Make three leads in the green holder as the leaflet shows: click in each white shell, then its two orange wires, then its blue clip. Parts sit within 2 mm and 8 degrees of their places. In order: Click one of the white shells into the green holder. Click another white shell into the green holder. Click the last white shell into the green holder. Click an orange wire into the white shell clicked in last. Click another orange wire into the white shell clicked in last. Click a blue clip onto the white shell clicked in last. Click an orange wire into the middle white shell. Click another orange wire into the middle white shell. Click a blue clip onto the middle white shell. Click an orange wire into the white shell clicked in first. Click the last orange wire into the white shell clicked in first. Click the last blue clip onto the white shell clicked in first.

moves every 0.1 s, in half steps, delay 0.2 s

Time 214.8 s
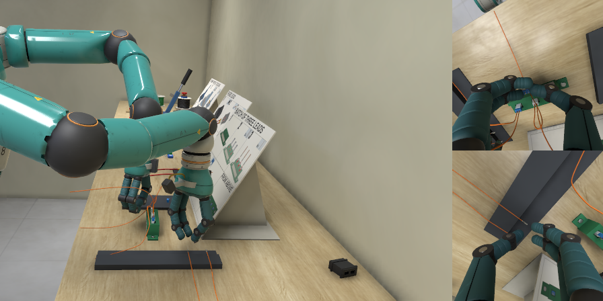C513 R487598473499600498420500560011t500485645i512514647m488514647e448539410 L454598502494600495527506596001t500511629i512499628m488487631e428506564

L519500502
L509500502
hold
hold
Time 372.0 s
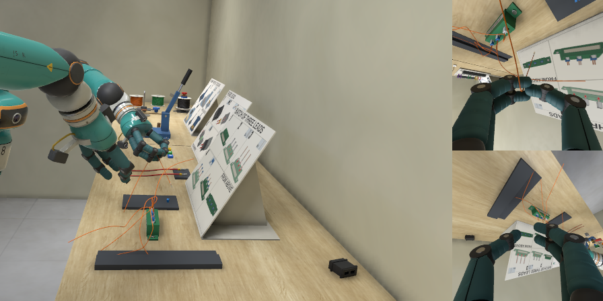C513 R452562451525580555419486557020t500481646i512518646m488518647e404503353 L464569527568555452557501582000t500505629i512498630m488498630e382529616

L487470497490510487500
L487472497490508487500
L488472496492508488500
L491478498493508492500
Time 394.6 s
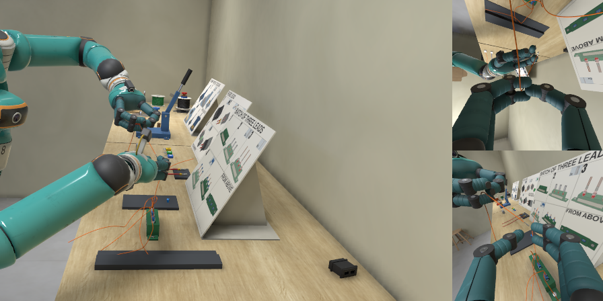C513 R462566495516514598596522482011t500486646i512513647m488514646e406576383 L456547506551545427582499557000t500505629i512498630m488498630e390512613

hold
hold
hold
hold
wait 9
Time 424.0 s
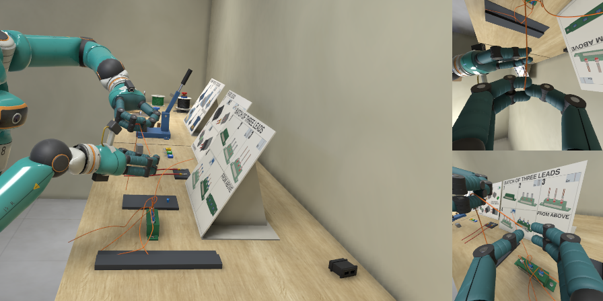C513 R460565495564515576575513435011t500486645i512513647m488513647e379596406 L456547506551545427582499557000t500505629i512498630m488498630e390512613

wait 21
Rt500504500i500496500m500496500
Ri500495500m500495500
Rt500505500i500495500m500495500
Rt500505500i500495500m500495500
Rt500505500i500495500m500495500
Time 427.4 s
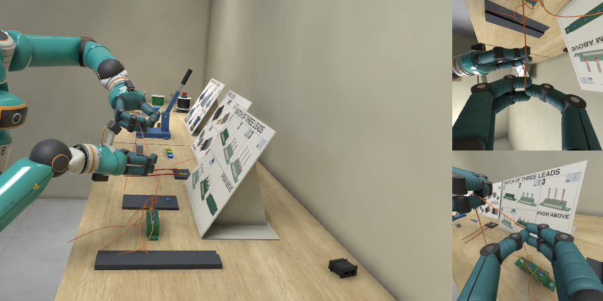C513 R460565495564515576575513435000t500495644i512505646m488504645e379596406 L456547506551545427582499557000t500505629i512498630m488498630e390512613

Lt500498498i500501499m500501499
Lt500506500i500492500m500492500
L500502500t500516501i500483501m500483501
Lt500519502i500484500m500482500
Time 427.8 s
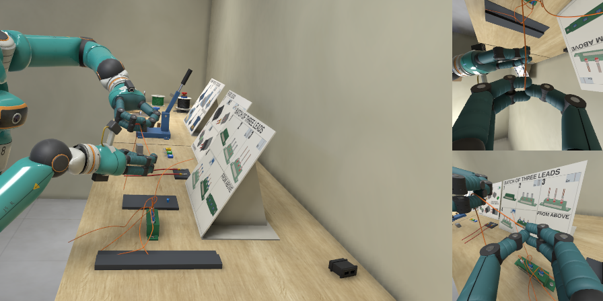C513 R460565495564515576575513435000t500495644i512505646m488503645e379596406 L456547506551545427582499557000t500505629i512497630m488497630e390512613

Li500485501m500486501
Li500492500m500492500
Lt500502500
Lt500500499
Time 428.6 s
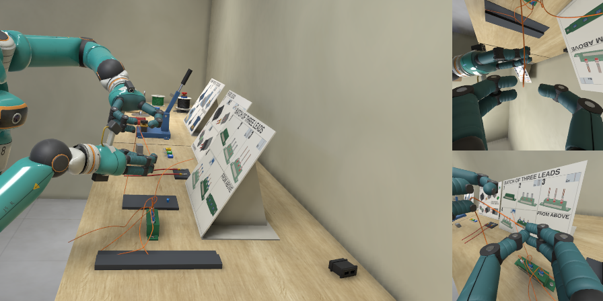C513 R460565495564515576575513435000t500495644i512505646m488503645e379596406 L456548506551545427582499557030t500524629i512477631m488477630e390513613

hold
L500504500
L498504499
hold
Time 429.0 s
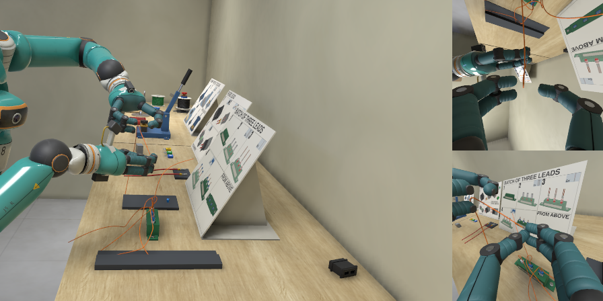C513 R460565495564515576575513435000t500495644i512505646m488503645e379596406 L456548506551545427582499557030t500524629i512477631m488477630e390513613

L498502499
L500504500
L500504500
L500504500
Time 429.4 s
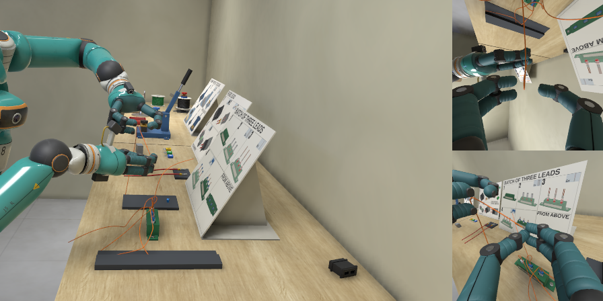C513 R460565495564515576575513435000t500495644i512505646m488503645e379596406 L456549506551545427582499557030t500524629i512477631m488477630e390513613

hold
L498502499
L499500502
L496498505
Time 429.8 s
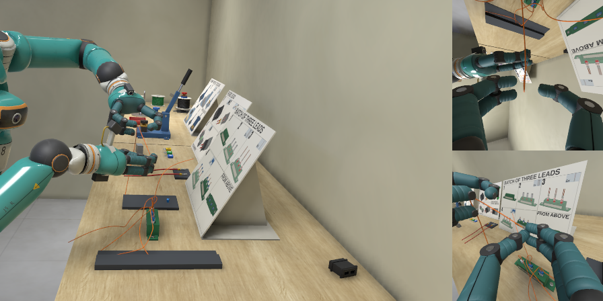C513 R460565495564515576575513435000t500495644i512505646m488503645e379596406 L456549506551545427582499557030t500524629i512477631m488477630e390514613

L494494511
L490492515
L488490518
L485490519
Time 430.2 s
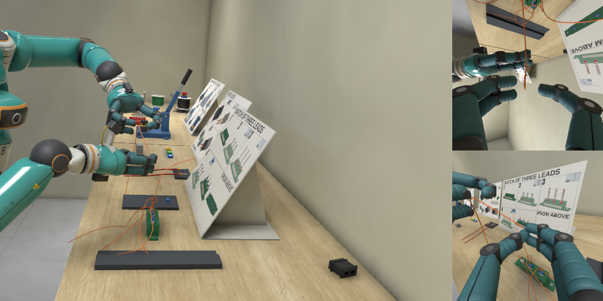C513 R460565495564515576575513435000t500495644i512505646m488503645e379596406 L455549507551545427582499557030t500524629i512477631m488477630e389513614

L486490520
L488490521
L486490520
L486492517
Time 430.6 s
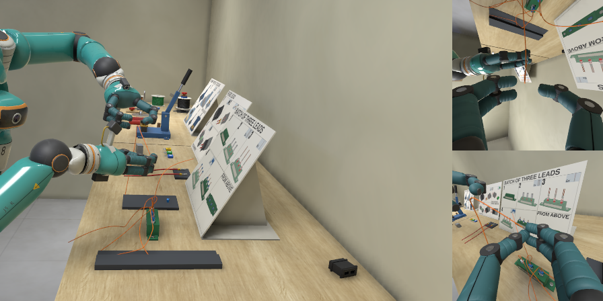C513 R460565495563515576575513435000t500495644i512505646m488503645e379596406 L452546511551545427582499557030t500524629i512477631m488477630e383509616

L489492517
L493494512
L495496506
hold
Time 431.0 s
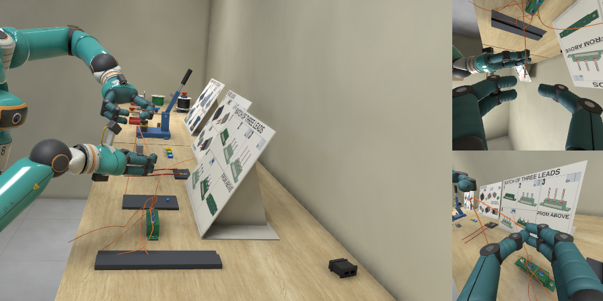C513 R460565495563515576575513435000t500495644i512505646m488503645e379596406 L449544515552545427582499557030t500524629i512477631m488477630e378504618

hold
hold
R500498500496498499500 Lt500499500i500501500
R500496500491496498500 Lt500497499i500502499m500502499
R500492500484490495500 Lt500497500i500503500m500503500
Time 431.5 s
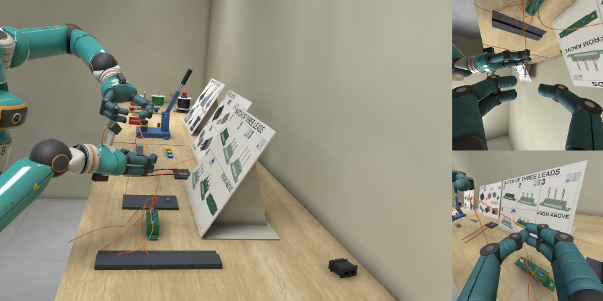C513 R460565495564515576575513435000t500495644i512505646m488503645e379596406 L448544516551545427582500557030t500524629i512477631m488477630e377503618

R500488500478486492500 Lt500499500i500501500m500501500
R501486498474484491500 Lt500498499i500502499m500502499
R500484500472482493500 Lt500501500i500501500m500500501
R500484500472480493500 Lt500499500i500502500m500502500
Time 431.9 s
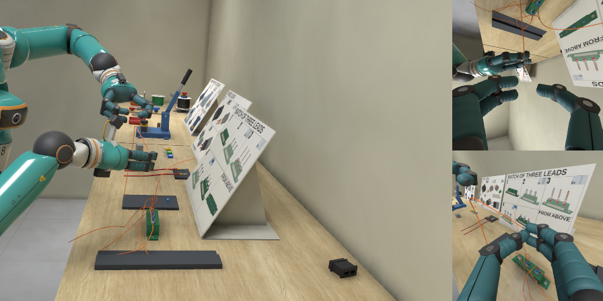C513 R460563495559521578579502439000t500495644i512505646m488503645e387594402 L448544516551545427582499557025t500521629i512479630m488479630e377503618

R500484500472478493500 Lt500498501i500502501m500502501
R500484500474478491500 Lt500499500i500501500m500501500
R500484500474478491500 Lt500497499i500502499m500502499
R499486502475476490500 Lt500501500i500501500m500501500
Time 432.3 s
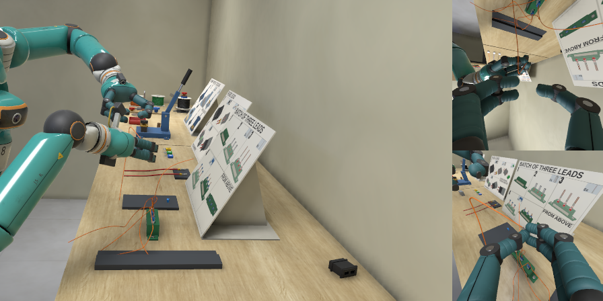C513 R459561495549535580587486453000t500495644i512505646m488503645e403585395 L449544516551545427582499557023t500521629i512481630m488480630e377503618

R500486503476474491500 Lt500498499i500502499m500502499
R502486501476474491500t500505498i500492496 L498502499497498503500t500501501i500499501m500499501
R500484500476474491500 L495504496494496508500t500499500i500501500m500501500
R500484500478474492500 L491506492486492514500t500500501i500500501m500500501
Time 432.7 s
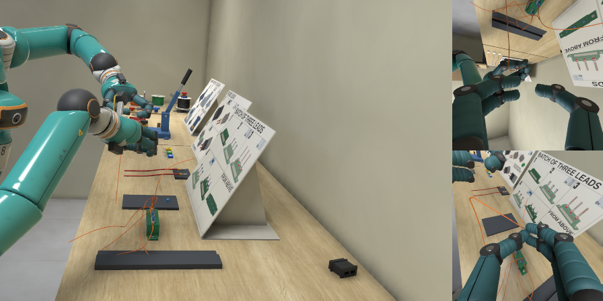C513 R459558495538547580592472473000t500495644i512505646m488503645e417574391 L448544516551545427582499557020t500519629i512482630m488482630e377503618

R499484502481472492500 L489506488482488519500
R499486502481472492500 L486508486480486522500
R500486500481472492500 L486510486478486524500
R499488502482470493500 L484510487477486525500
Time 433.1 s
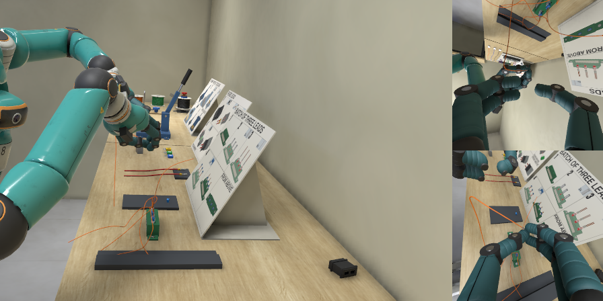C513 R459555495525557578593463497000t500495645i512504646m488503645e427563389 L447545514551543426578512561020t500519629i512482631m488482631e377507619

R499494502482468493500 L484510487475486524500
R499500502483470492500 L486510486475486524500
R500506503485470493500 L484510485477486525500
R502510501487468494500 L489510486477486525500
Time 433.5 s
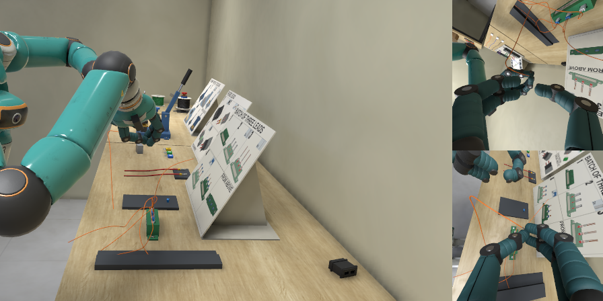C513 R458553495512567573588459524000t500495645i512504646m488503645e434554391 L444547511552540424567537565020t500519629i512482631m488482631e376515619

R499510502487468494500 L491510485477488525500
R499510502487468494500 L498510483477488525500
R499510502488466496500 L504510483477488525500
R499512502488466496500i500494497 L508510483477488525500
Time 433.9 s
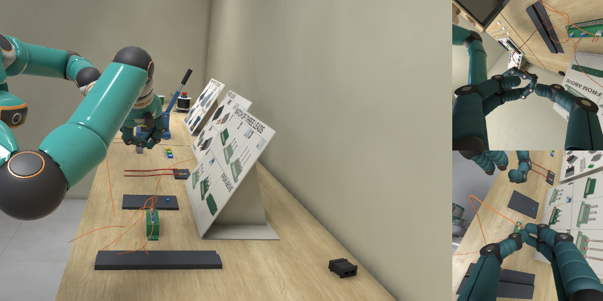C513 R458555495499574567577458548000t500495645i512504646m488503645e438549394 L441550508552536423551559562020t500519629i512482631m488482631e376525619

R499512502490466497500 L511510483477488525500
R499512502493466497500 L512510482477488525500
R499512502493466497500 L512510482479490526500
R499510502493468497500 L511508483477490525500
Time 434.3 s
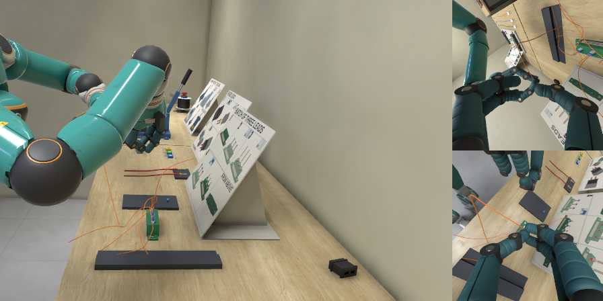C513 R457558495487579560563460567000t500495645i512504646m488503645e442546399 L442551504553533422535575555020t500519629i512482631m488482631e377536616

R499510502494470498500 L511510483476490527500
R499508502496478499500 L509510482476490527500
R500504500497486500500 L511510483479490526500
R499502502 L509510482480492525500
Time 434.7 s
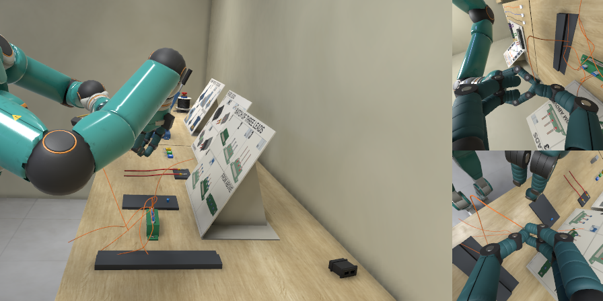C513 R456560495473582550541463584000t500495645i512504646m488503645e444544404 L445553500553529420512591541020t500519629i512482631m488482631e379547612

L510508485480492522500
L507506488483494517500
L503504493491496511500
L503502497496498505500
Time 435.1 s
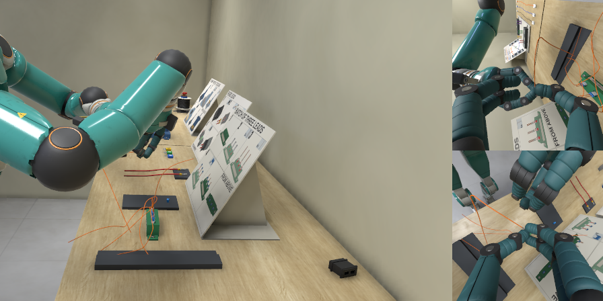C513 R456561495470583547535464586000t500495645i512504646m488503645e445544406 L447555496553525419493596525020t500519629i512482631m488482631e380556607

hold
hold
hold
hold
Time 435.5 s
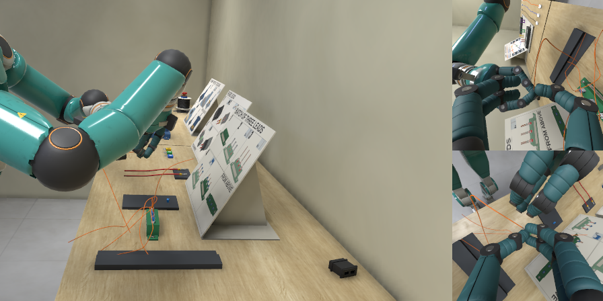C513 R456561495470583547536464586000t500495645i512504646m488503645e445544406 L448556495553524419487597521020t500519629i512482631m488482631e380558605

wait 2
L501504498500498500500i500501500m500501500
L502510494501494498500t500498499i500502499m500502499
L503514493501492498500t500497500i500504500m500504500
L505516491501494498500t500499499i500501499m500501499
L508512491t500497499i500502499m500502499
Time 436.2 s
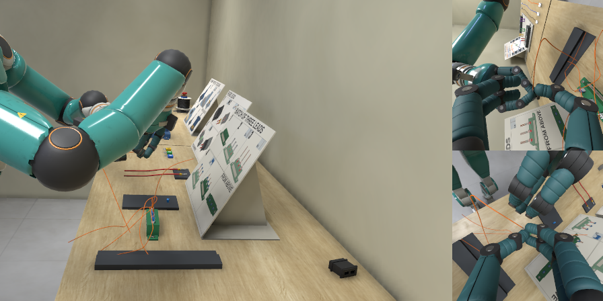C513 R456561495470583547536464586000t500495645i512504646m488503645e445544406 L448557495554524419487597521019t500519629i512483631m488482631e379561604

L509508489500498500500t500501500i500501500m500501500
L508502491t500499500i500502500m500502500
L505502491t500497499i500503499m500503499
Lt500500501i500500501m500500501
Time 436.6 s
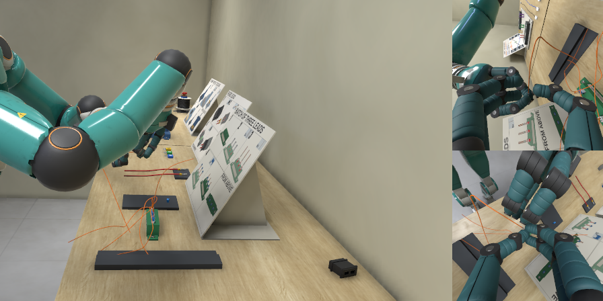C513 R456561495470583547536464586000t500495645i512504646m488503645e445544406 L450559493557524421488597521014t500516628i512485630m488485630e379565600

Lt500498500i500501500m500501500
Lt500500501i500500501m500500501
Lt500498499i500502499m500502499
Lt500497500i500504500m500504500
Lt500495500i500505500m500505500
Lt500496501
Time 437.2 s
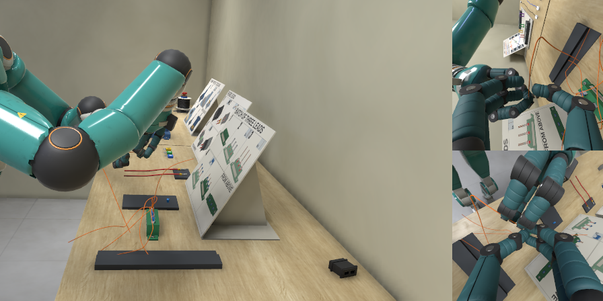C513 R456561495470583547536464586000t500495645i512504646m488503645e445544406 L451560492557524422487597521011t500515629i512487630m488486630e380566599

Lt500496500i500505500m500505500
Lt500497500i500505500m500505500
Lt500496500
Lt500496500m500503500
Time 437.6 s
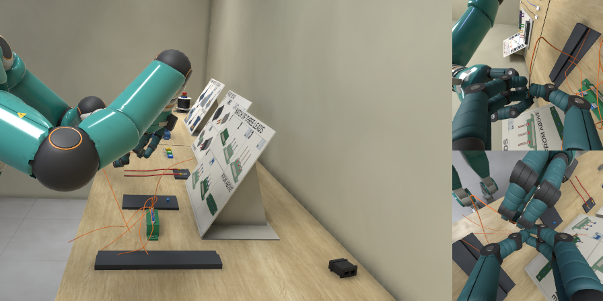C513 R456561495470583547536464586000t500495645i512504646m488503645e445544406 L451560492557524422487597521002t500510629i512492630m488491630e380566599

Lt500499499i500501499m500501499
Lt500497498i500504498m500503499
Lt500497497m500503498
Lt500496497i500504498m500504498
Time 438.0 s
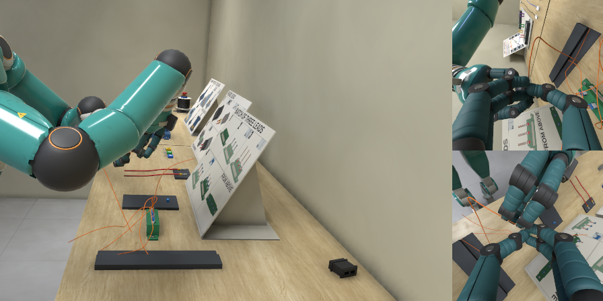C513 R456561495470583547536464586000t500495645i512504646m488503645e445544406 L451560492557524422487597521000t500507630i512495631m488495631e380566599

Lt500497498m500503499
Li500502499m500502499
hold
Li500502499m500502499
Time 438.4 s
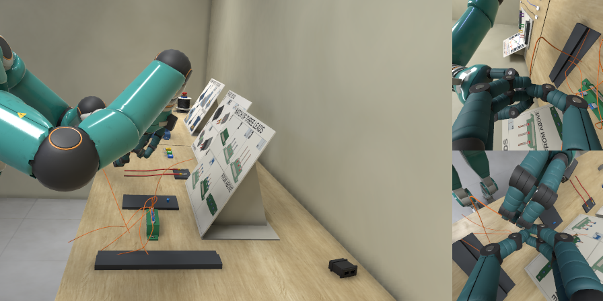C513 R456561495470583547536464586000t500495645i512504646m488503645e445544406 L451560492557524422487597521000t500507629i512496630m488496630e380566599

Lt500497498i500503498m500503498
hold
Rt500507497i500495498 Lt500496498m500503498
hold
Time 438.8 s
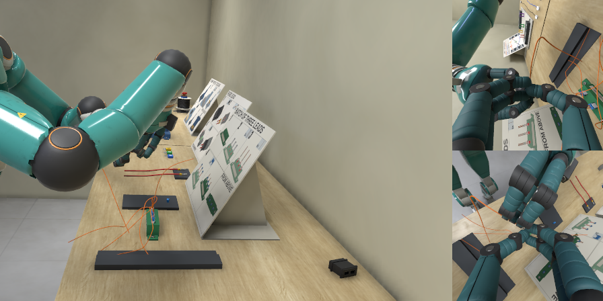C513 R456561495470583547536464586000t500495645i512504646m488503645e445544406 L451560492557524422487597521000t500506629i512497630m488496630e380566599

hold
Rt500503499i500497499m500498499
Rt500500499i500499500m500499500 Li500503498
Rt500498500i500501500m500501500
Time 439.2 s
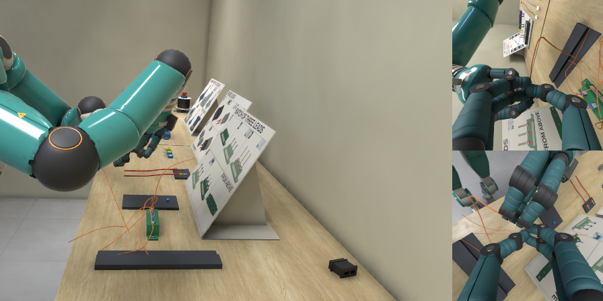C513 R456561495470583547536464586000t500495644i512505646m488503645e445544406 L451560492557524422487597521000t500506628i512497630m488496630e380566599

Rt500497500i500502500m500503500
Rt500496500i500504499m500504500
Rt500494500i500506499m500508500
Rt500494501i500507500m500507501
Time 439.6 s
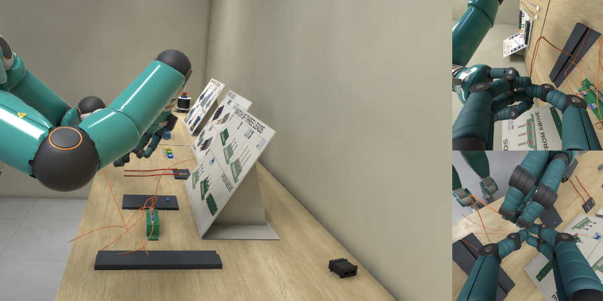C513 R456561495470583547536464586000t500492645i512506646m488504646e445544406 L451560492557524422487597521000t500506628i512497630m488496630e380566599

Ri500505501m500506501
hold
hold
R501500498
R503498500m500501500
